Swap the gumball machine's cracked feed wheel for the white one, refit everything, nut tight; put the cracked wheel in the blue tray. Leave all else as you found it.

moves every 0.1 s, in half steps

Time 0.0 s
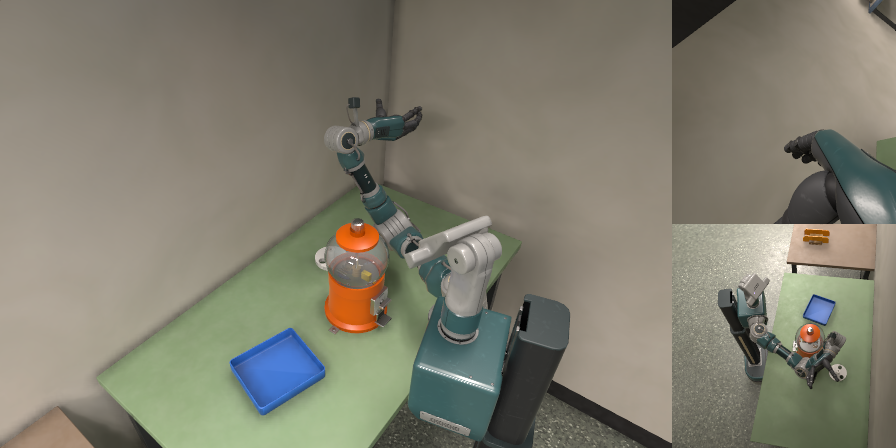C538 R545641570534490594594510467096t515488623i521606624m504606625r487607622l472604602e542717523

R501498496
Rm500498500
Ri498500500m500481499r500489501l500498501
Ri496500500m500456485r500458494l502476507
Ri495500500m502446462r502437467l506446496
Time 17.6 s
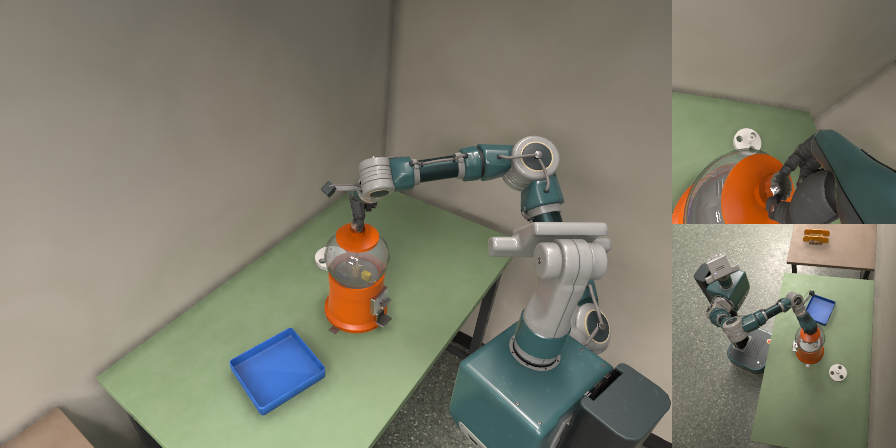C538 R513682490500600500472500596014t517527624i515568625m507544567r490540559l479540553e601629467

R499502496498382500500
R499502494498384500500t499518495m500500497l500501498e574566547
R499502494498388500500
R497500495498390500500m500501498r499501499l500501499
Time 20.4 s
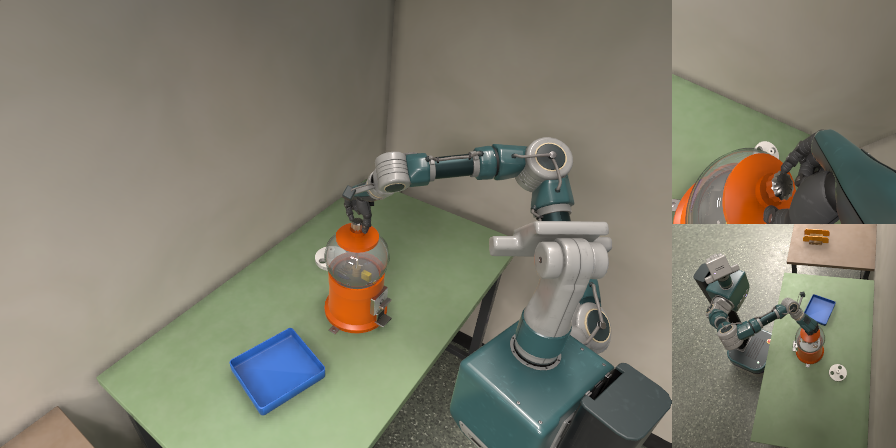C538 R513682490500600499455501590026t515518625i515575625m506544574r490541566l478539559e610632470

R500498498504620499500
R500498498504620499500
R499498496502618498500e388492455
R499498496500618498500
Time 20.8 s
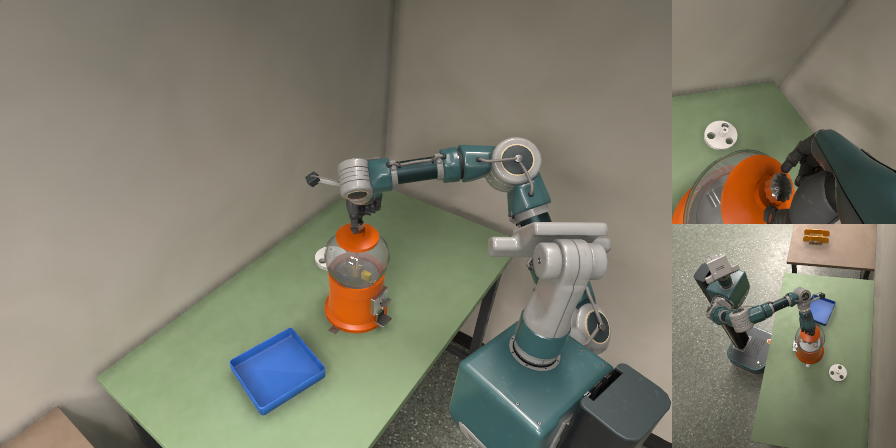C538 R513682491499600500526500597026t515518625i515575625m506544574r490540566l478539560e590626461

R499498494502614498500t500504500i500499501
R501500494502594498500t500509500i500493501
R501500494500566500500t500505500i500494500e439526485
R501498496500536500500t501507499i501493499m500500499r500500499l501500499
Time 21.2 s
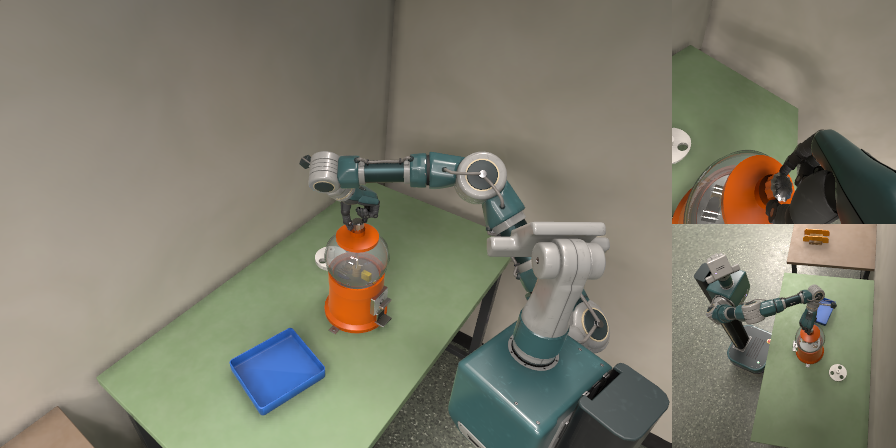C538 R513682490499600500582500558018t515524625i515570626m506544574r490540566l478539559e574630456

Rt501514497i501487497m500500497r500500497l501500497
Rt502521494i503481494
Ri502481494m500500497r500500497l500500497
Rt502520494i503481494m500500497r500500497
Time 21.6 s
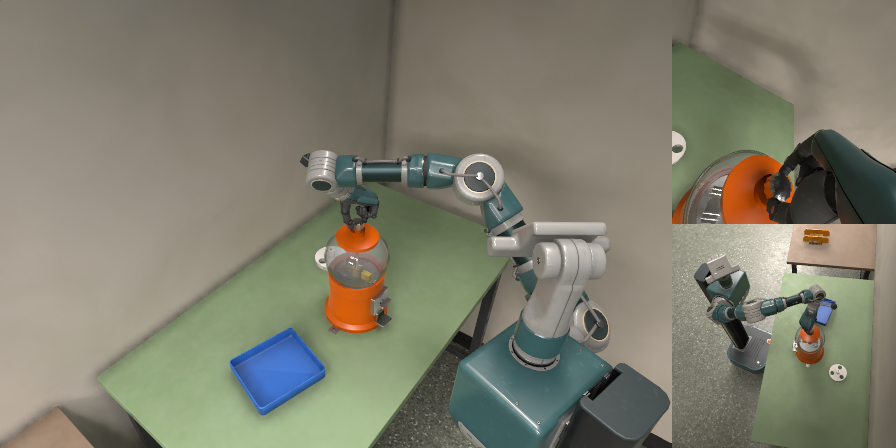C538 R513682490500600500583500556014t515527624i515568625m506544570r490540563l479539556e572631455

Ri502481494m500500497r500500497l501501498
R501500496500498500500m500500497r500500497l501501498
R499500496500480500500
R501500496500456500500m500500497r500501497l500500498
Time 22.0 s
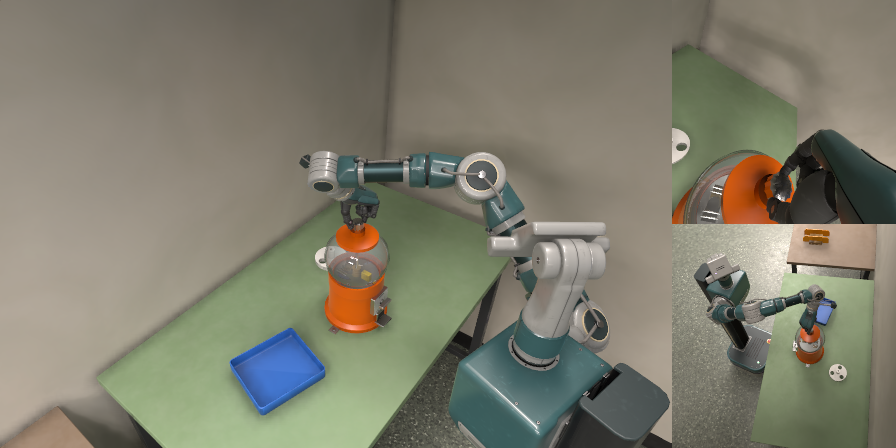C538 R513682490500600500578500563014t516527624i515568625m506544567r490540559l479540554e573630455

R502500498498424500500
R502500498498398498500m500500497l500501498e583474525
R502502498498384498500
R499502496500382500500t499520494m500501498r499501499l500501499e605496540
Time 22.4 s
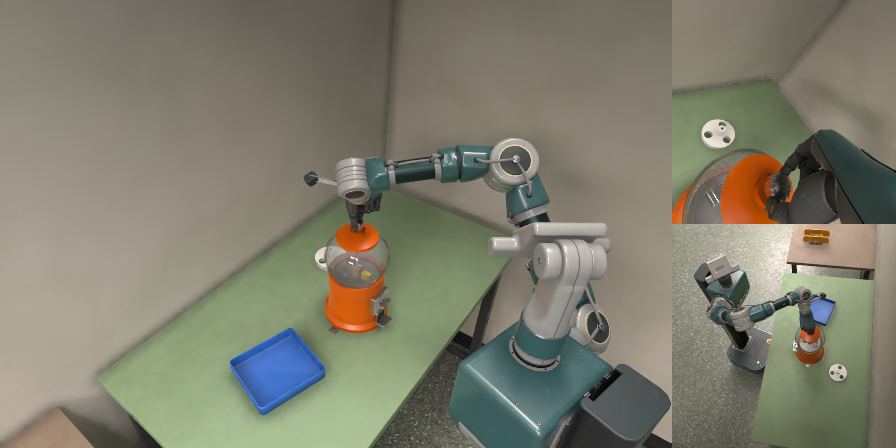C538 R513682490500600500518500598014t517527624i515568625m506544564r490541557l479541552e589626460

R499502496498382500500
R499502496498382500500e603534549
R499502496498382500500r500502499
R499502494498384500500
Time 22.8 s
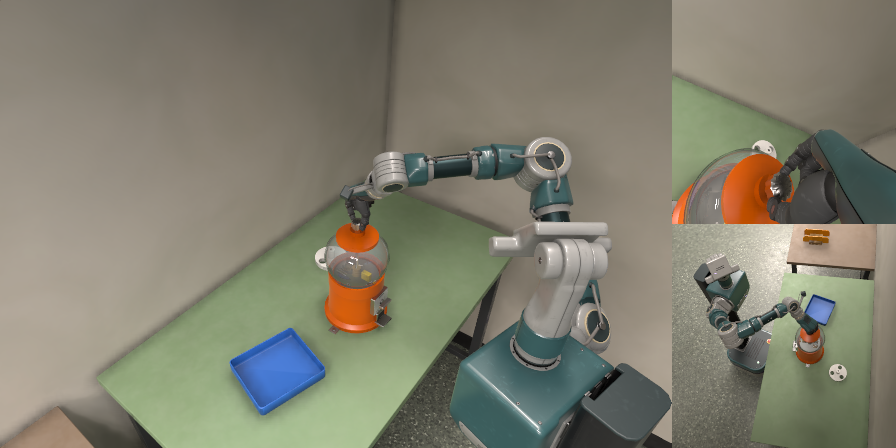C538 R513682490500600500440500580014t515527624i515568625m506545563r490542556l478541551e609631470

R499502496498390500500e561568546
R499502496498394500500
R499502496498396500500
R497502497496398501500
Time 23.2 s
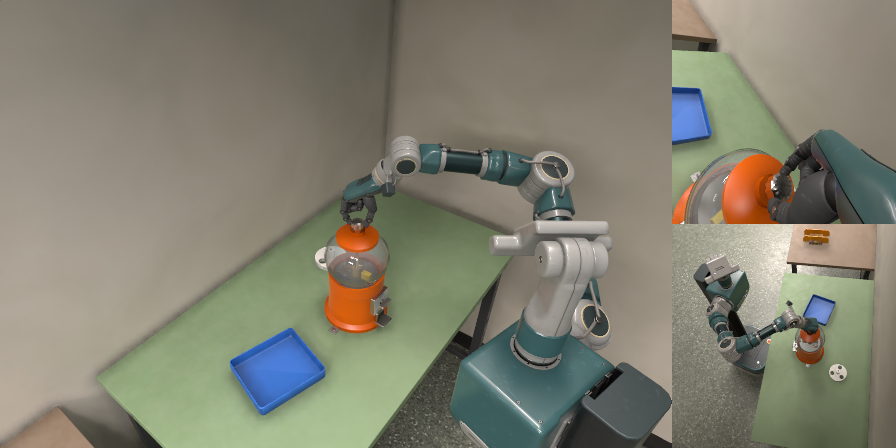C538 R513682491500600501402500519015t514527624i515568625m506545563r490543556l478541551e618645478

R497502497498396498500
R497502497498392498500
R497500497498388498500
R497500497498384498500e397532498
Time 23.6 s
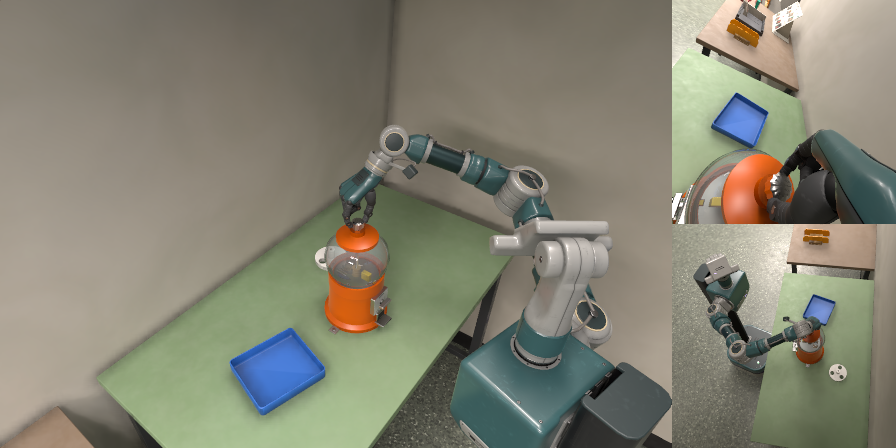C538 R514682491500600501415500447015t515527624i515568625m506545563r490543556l478541551e608657482

R497500497498392498500
R497498497498414498500
R497500497498442498500t500512497i502489497
Rt499502500i500498500
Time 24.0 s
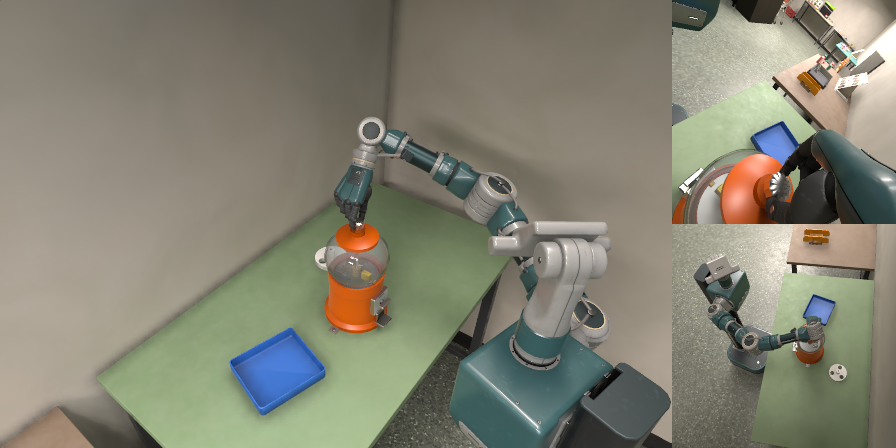C538 R513682491499600500455499411015t517526624i515568625m506545563r490543556l478541551e590659479

R499500494500500498500t499499500i500501500
R499500496500526498500t499499500i500502500e524494507
R499500496500552498500t499499500i500502500
R501500496502584498500t499499500i500503500
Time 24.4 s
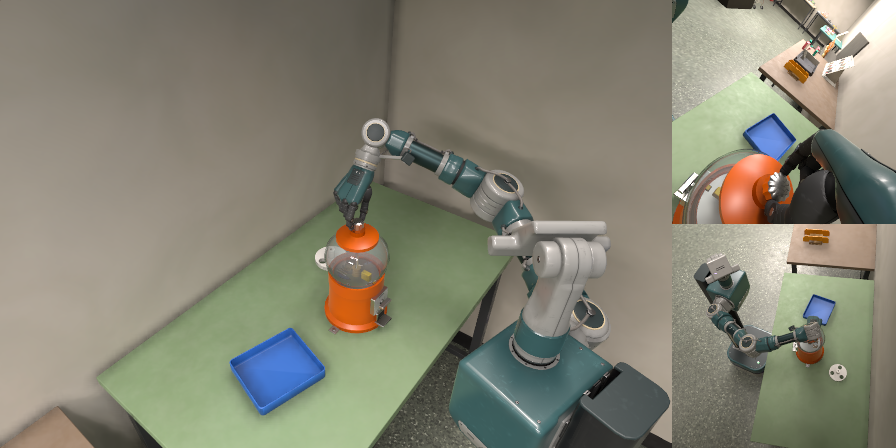C538 R513682491500600500435500424020t515523625i515570625m506545563r490543556l478541551e594658480

R503500493502606500500t499494499i500505500m500499503r500499502l500499502e605486514
R503500493500614502500t499494499m500499507r500497504l500499503
R501498494501612504500t500496499m500499508r500498506l501497504e582456490
R499500494500608502500t500499500m500500506r500499504l501499505e558438477
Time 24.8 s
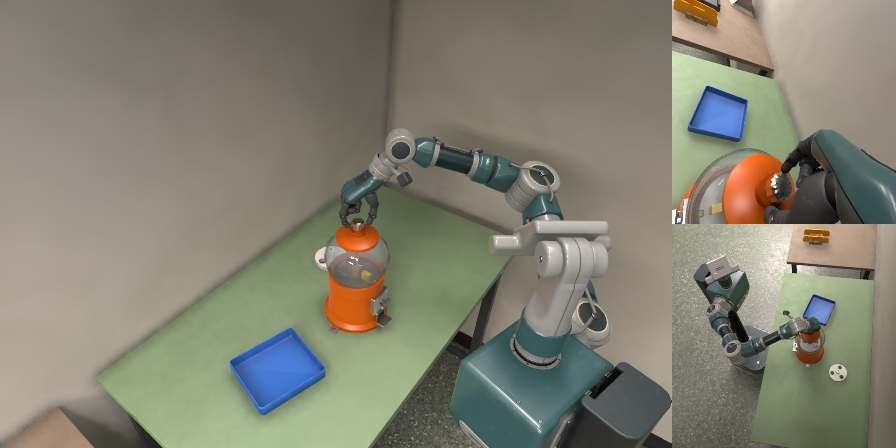C538 R513682491500600500400500491027t515517624i515575625m506543570r490540561l479539555e613653481

R499500494500604502500m500500504
R499500496502604502500m500500503r500500502l500500503
R500498498502604502500r500500502e488428464
R500498498502606500500t500501500r500500502l500500502
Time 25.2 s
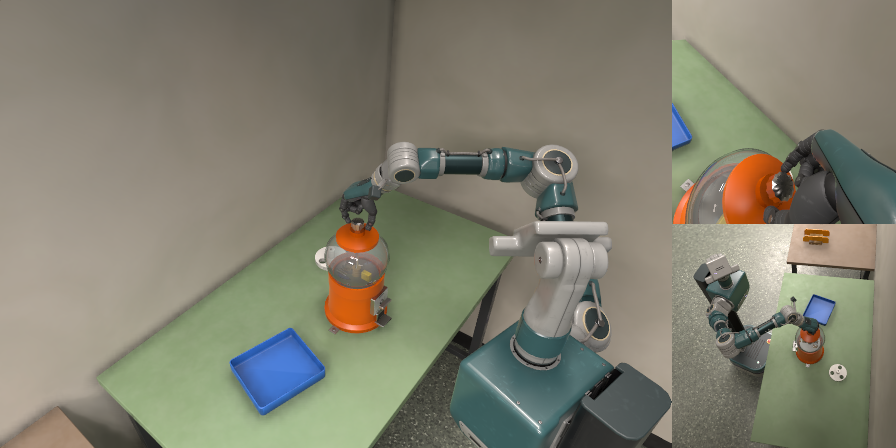C538 R513682490500600500420500559027t515518624i515575625m506543574r490540564l479539559e617639475

R499498496502612500500r500500502e440428452
R499500496502616500500r500500502
R500496498504620499500e402448446
R500498498502620500500
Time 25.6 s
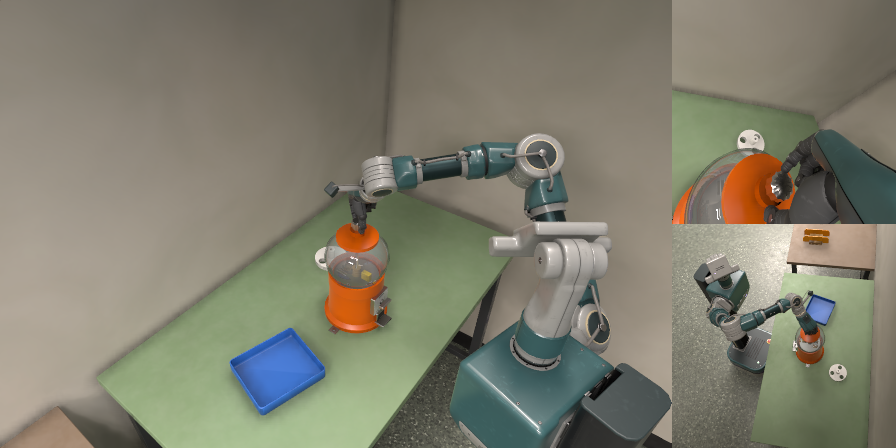C538 R513682490499600500487500599026t515518624i515575625m506543574r490540566l479539560e603626465

R500496498502620500500
R499500496502618498500
R499498496502618498500i500501500
R499500494500602498500t500506500i500495500
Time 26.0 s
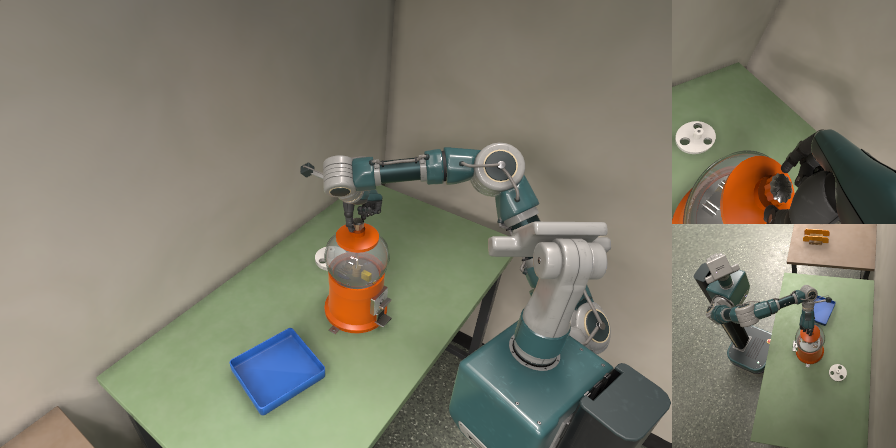C538 R513682491499600501564500577026t515519624i515575625m506543574r490540566l479539560e582627457

R499498494500578498500t500511500i500489500
R501500494500548498500t500507500i500492500
Rt501504499i501496499r500500499l500500499
R501500494500492500500t502511497i502489497m500500497r500500497l500500497e499496496
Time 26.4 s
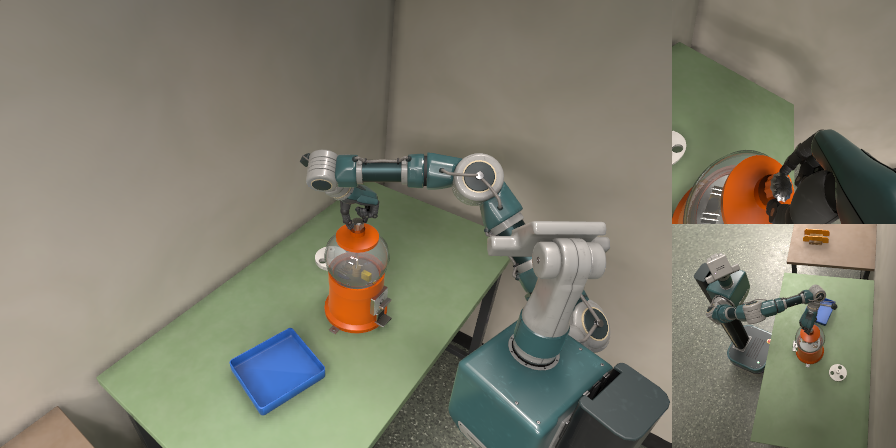C538 R513682490500600500583500556016t515525624i515569625m506543574r490540565l478539559e572631456

R501500496500466500500t502518495i502483495l501500497e520484500
R501498496500436500500i502483495m500500497r500500497
R502498498498406498500t501518495i503481495m500500497r500500497l501501498
R502500498498390498500m500500497l501500498e595478532
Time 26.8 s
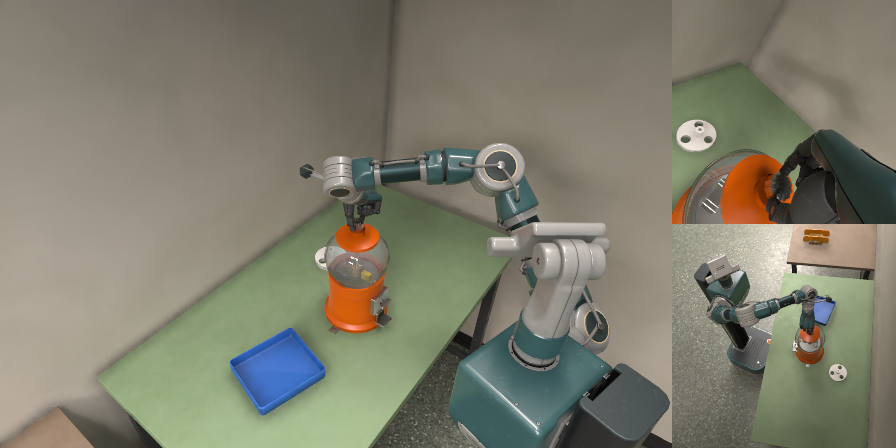C538 R513682490500600500546500589015t516526624i516568625m507543569r490540561l479540556e582627458

R500500498498384500500m500500497r500500497l500500498
R499500496498382500500i502482495m500500497l500500498e606508544
R499500496498382500500m500500497r500501497l500500498
R499500494498382500500e599542550
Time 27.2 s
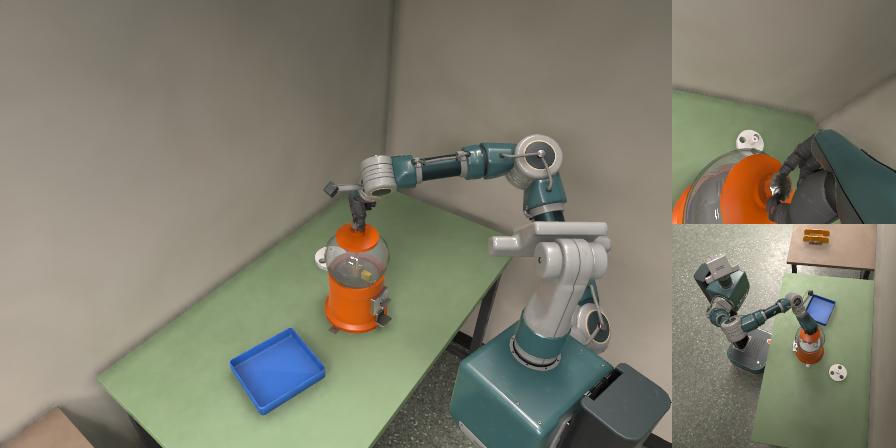C538 R513682491501600500466500594015t516526624i515568625m507543565r490541558l479540553e603627466

R499502494498382500500t500518495m500501498r500501498l500501498
R499502494498386500500
R499502494498392500500
R499500494496396501500i503481494m500501499r499501499l500501499
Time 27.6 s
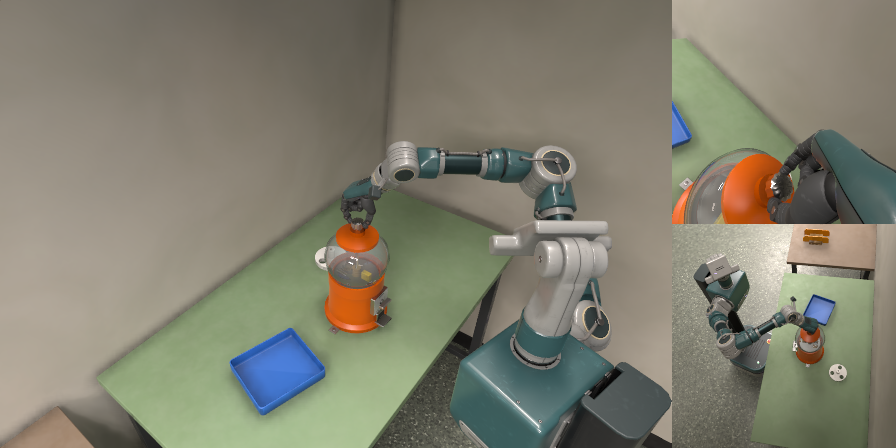C538 R513682491501600501410500543015t514527624i515568625m507545564r490541557l479541552e617640476

R497500497496396501500
R497500497498396500500
R499500496498394500500
R499500496498390498500t503519495r500501499e429548514
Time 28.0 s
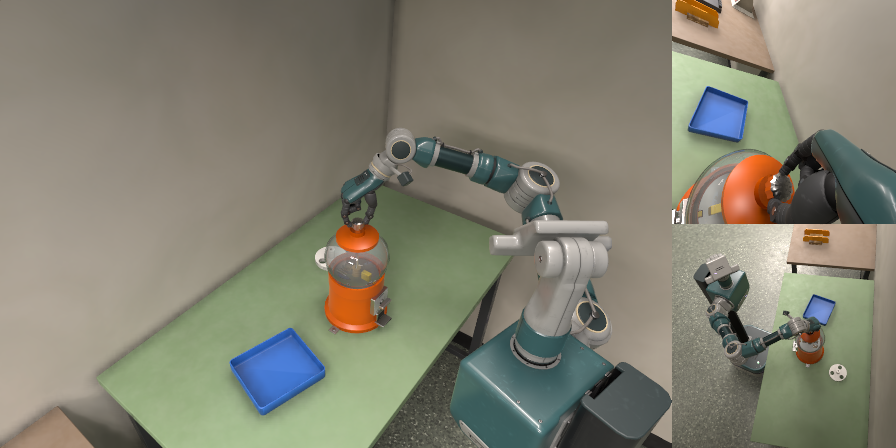C538 R513682491500600500404500472016t514526624i516568625m506545563r490542556l478542551e613654482

R497498497498386498500
R497498497500386500500
R499498496500404500500e398508482
R499498496500430500500t501516496i501487497
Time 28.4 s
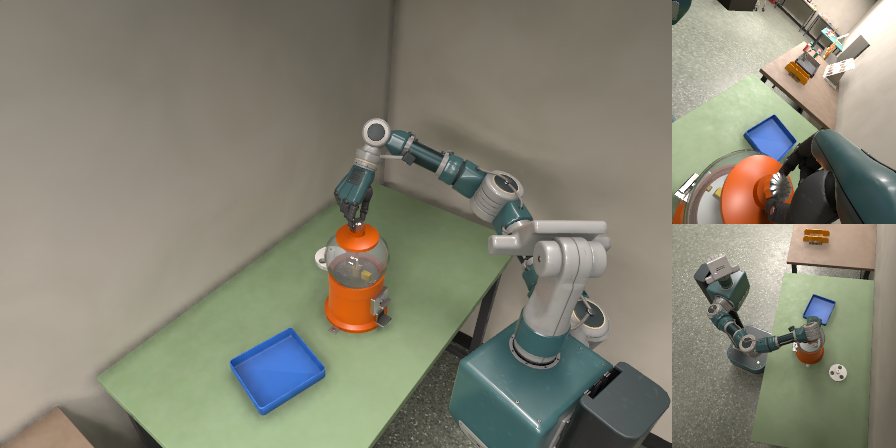C538 R513682491500600500446499416016t516525624i516567625m506545563r490543556l478542551e594659481

R499498496502462500500t500506499i500495499
Rt499500500i500501500
R500498498502500498500t499499500
Rt499499500i501502500
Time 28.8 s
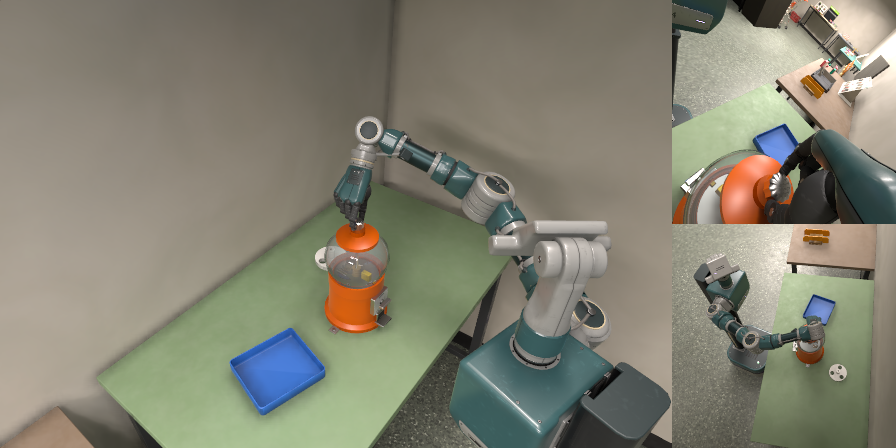C538 R513682491500600500455499411019t516523625i516569625m506545563r490543556l478542551e588659479

Rt499498500i500502500
Rt499495500i500505500m500500501r500500501l500500501
Rm500499505r500499504l500499504
Rm500500506r500497505l500499503
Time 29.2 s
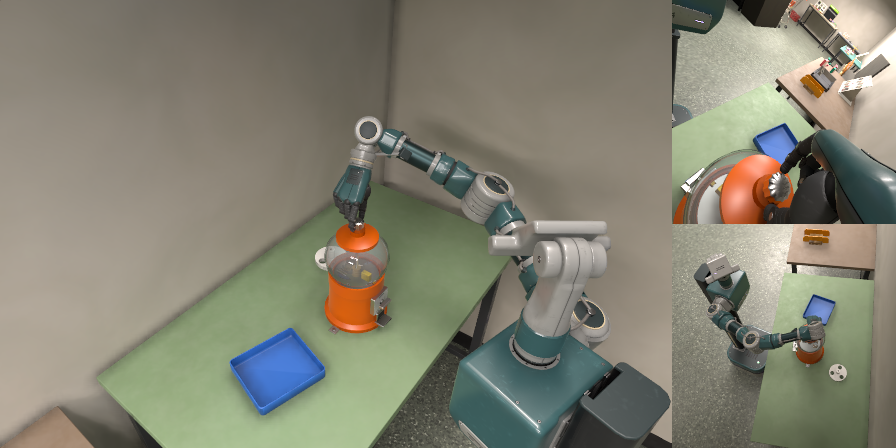C538 R513682491500600500455500411026t515519625i516574625m507545566r490542558l478541553e588658479

Rm500500506r500498506l501498505
R501500496500512500500m500499505r500500504l500500503
R501500494500530500500i499501500m500499504r500500504l500500503
R501500496502562500500m500499503r500500502e569496515
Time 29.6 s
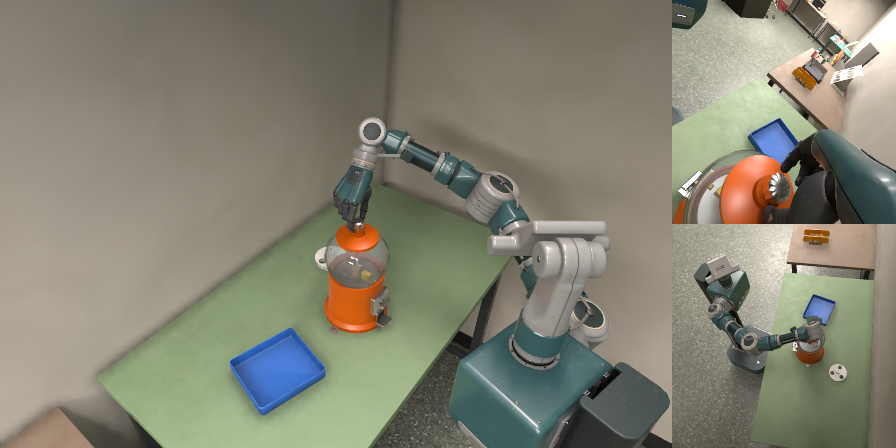C538 R513682491500600500443500418026t515518625i515575625m506544573r490540564l478540557e591659480

R501500496502592502500r500500502
R503500495502610502500l501500501
R503498493500614502500r500500501e596468499
R499498494500612502500e575448486
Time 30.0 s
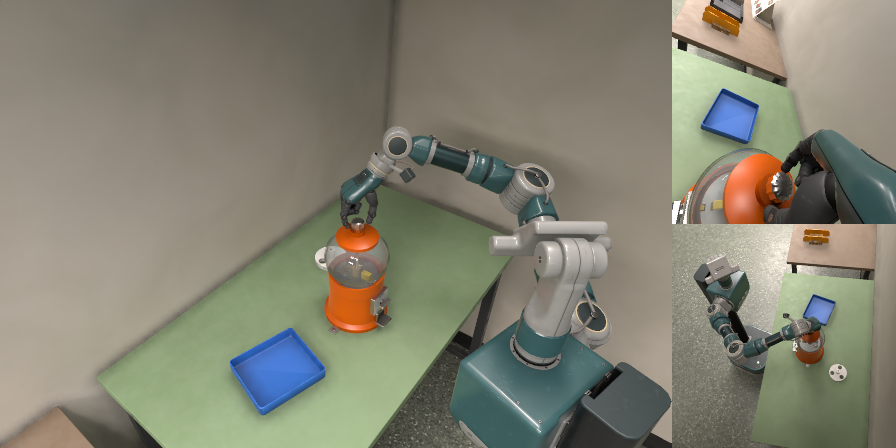C538 R514682491501600500402501479026t515518625i515575625m506543574r490540566l479540559e611655482

R497500495503606503500l500499501e554434476
R497502497502604502500
R499500496502602502500e507430466
R499498496502604502500
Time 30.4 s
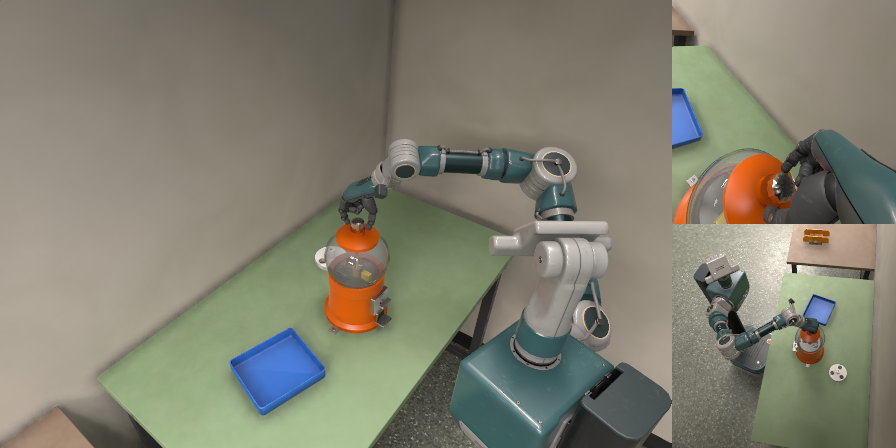C538 R513682490500600500413500549026t515518625i515575625m506543574r490540566l478539559e617641476

R502498498502608502500e459428456
R500498498502614500500
R500498498502618500500e413440448
R500496498504618499500
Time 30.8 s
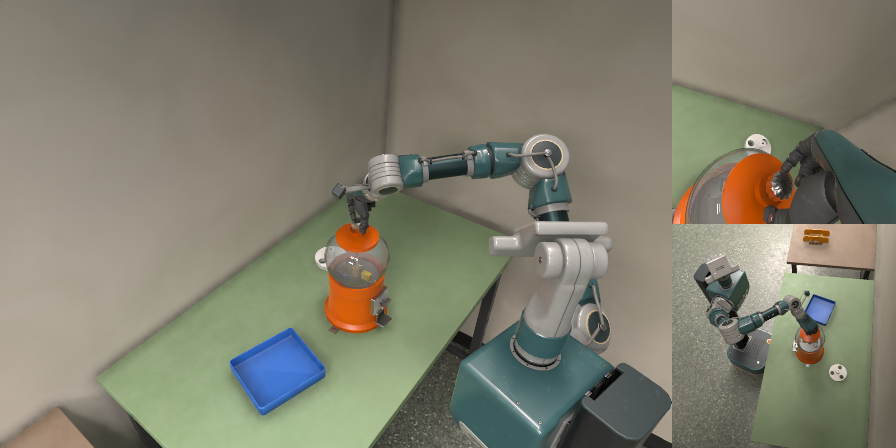C538 R513682490499600499473501596026t515518625i515575625m506543574r490540566l478539559e606628467

R500496498504618499500e392472448
R500498498502618500500
R499498496502620498500
R499500494500616498500t500503500i500499500
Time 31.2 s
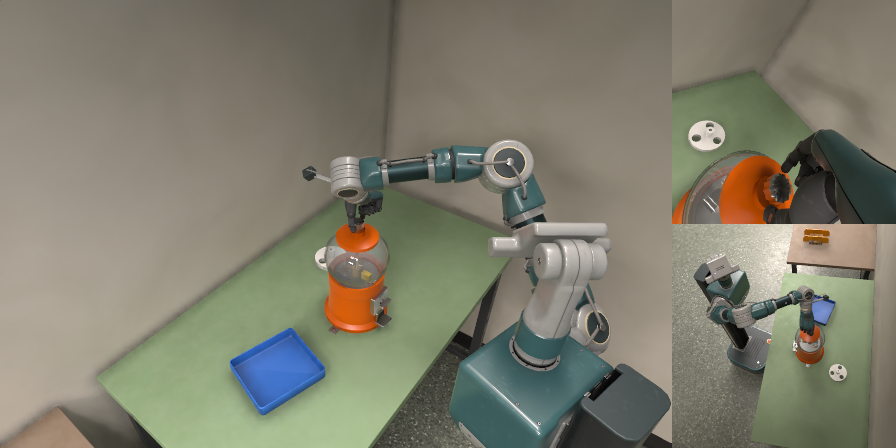C538 R513682491499600500553500585026t515518625i515575625m506543574r490540566l478539559e585625458

R499500494500596498500t500508500i500493500
R501500494500570498500t500508500i500491501
R503498493500538498500t500506499i501495500
Rt501511497i502490497m500500497r500500497l501500498
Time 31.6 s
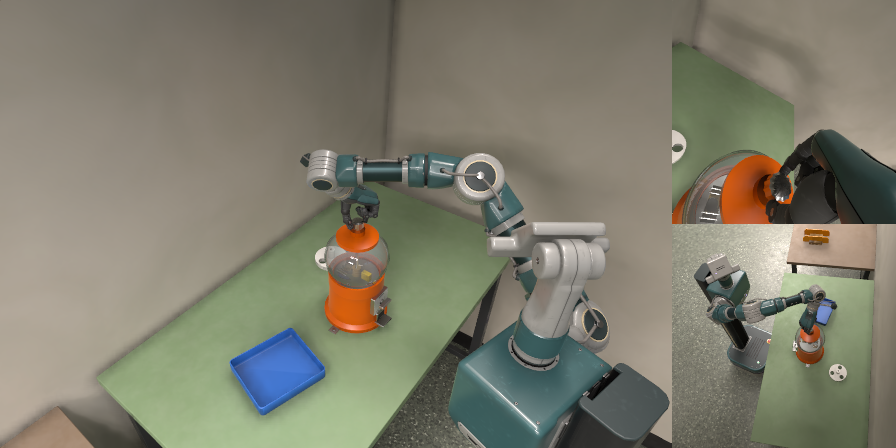C538 R513682490500600500583500556017t515525625i515569626m507543574r490540566l478539559e573631455

R501500496500484500500t502519495i503484495
R500500498500458500500t502519495i502483495m500500497r500500497l501501497
R502498498500426500500t502520495i502482495m500500497r500500497e558472514
R500500500498400500500t501514497i501487497m500500497l501500498
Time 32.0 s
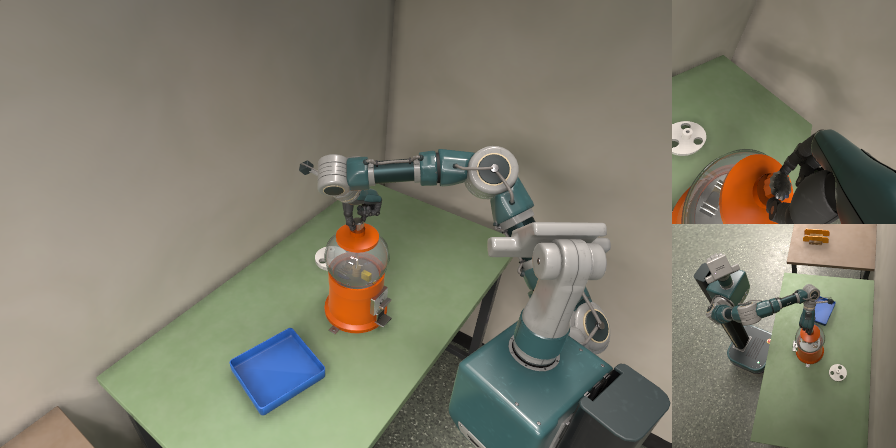C538 R513682490500600500558500582015t516526624i515568625m507544569r490540562l479540556e579628457

R500500498498386500500t500508498i500493498m500500497r500500497l500500498e599478531
R500500498498382500500t500509498i501491498m500500497l500500498
R499500496500382500500t501511497i502489497m500500497r500501497l500500498
R499500496498382500500t500513497i502487497m500500497l500501498e603532549
